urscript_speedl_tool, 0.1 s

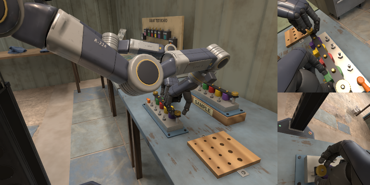R 135 341 561, 0 100 0, -98 0 20, 28, tips 15 25 124, 24 69 125, 6 68 125, -10 40 66, -21 39 60. L 103 366 732, -25 97 -5, -22 0 98, 7, tips 17 -30 125, 16 -58 126, 7 -44 65, -10 -41 57, -21 -39 53. Base. Camera 425, -2 41 91, 100 5 0

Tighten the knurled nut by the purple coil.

speedl(in_tool([0.000, 0.000, 0.000, 0.00, 0.00, 0.00]), a=5) # right
rq_move(179) # right
set_thumb([0.000, 0.000, 0.000]) # right
set_index([0.000, 0.000, 0.000]) # right
set_middle([0.000, 0.000, 0.000]) # right
set_ring([0.000, 0.000, 0.000]) # right
set_little([0.000, 0.000, 0.000]) # right
speedl(in_tool([0.000, 0.000, 0.000, -0.06, -0.01, 0.20]), a=5) # left
rq_move(255) # left
set_thumb([0.000, 0.000, 0.000]) # left
set_index([0.000, 0.000, 0.000]) # left
set_middle([0.000, 0.000, 0.000]) # left
set_ring([0.000, 0.000, 0.000]) # left
set_little([0.000, 0.000, 0.000]) # left
set_base([0.000, 0.000, 0.00])
